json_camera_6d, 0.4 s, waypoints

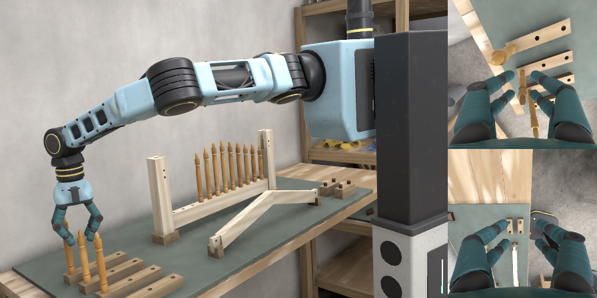R 500 -149 1544, 9 98 18, 72 6 -69, 43, tips 19 -30 131, 19 30 131, -19 30 131, -19 -30 131. L -332 199 976, 8 98 18, 89 -15 43, 25, tips 19 21 131, 19 -20 131, -19 -21 131, -19 21 131. Base. Camera 485, -8 -98 -18
{"right": {"position": [0.500, -0.149, 1.544], "rotation": [0.685, -0.189, 0.704, 0.724, 0.063, -0.687], "gripper": 0.043, "thumb": [0.019, -0.030, 0.131], "index": [0.019, 0.030, 0.131], "middle": [-0.019, 0.030, 0.131], "ring": [-0.019, -0.030, 0.131]}, "left": {"position": [-0.332, 0.199, 0.976], "rotation": [-0.446, -0.127, 0.886, 0.891, -0.151, 0.427], "gripper": 0.025, "thumb": [0.019, 0.021, 0.131], "index": [0.019, -0.020, 0.131], "middle": [-0.019, -0.021, 0.131], "ring": [-0.019, 0.021, 0.131]}, "base": [0.000, 0.000, 0.000]}

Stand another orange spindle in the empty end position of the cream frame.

{"right": {"position": [0.500, -0.149, 1.544], "rotation": [0.685, -0.188, 0.704, 0.724, 0.064, -0.687], "gripper": 0.044, "thumb": [0.019, -0.030, 0.131], "index": [0.019, 0.030, 0.131], "middle": [-0.019, 0.030, 0.131], "ring": [-0.019, -0.030, 0.131]}, "left": {"position": [-0.331, 0.201, 0.976], "rotation": [-0.447, -0.127, 0.886, 0.891, -0.151, 0.428], "gripper": 0.006, "thumb": [0.019, 0.010, 0.132], "index": [0.019, -0.012, 0.131], "middle": [-0.019, -0.012, 0.131], "ring": [-0.019, 0.012, 0.131]}, "base": [0.000, 0.000, 0.000]}
